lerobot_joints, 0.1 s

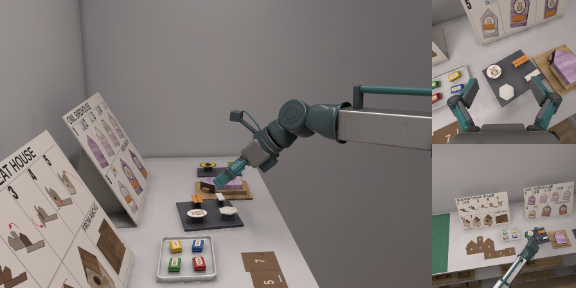R joints -45 88 181 159 25 -44 146, 680 724 111, 28 70 -66, 93 -38 0, 96. Torso joints 623. Camera -326 796 442, 97 -5 -24, -6 -100 0
{"j1.pos": -45.0, "j2.pos": 87.7, "j3.pos": 181.3, "j4.pos": 159.4, "j5.pos": 24.9, "j6.pos": -44.0, "j7.pos": 146.1, "grip.pos": 100, "t1.pos": 622.9}

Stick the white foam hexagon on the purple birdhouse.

{"j1.pos": -44.9, "j2.pos": 87.4, "j3.pos": 180.6, "j4.pos": 158.8, "j5.pos": 25.2, "j6.pos": -43.7, "j7.pos": 145.7, "grip.pos": 62, "t1.pos": 622.9}
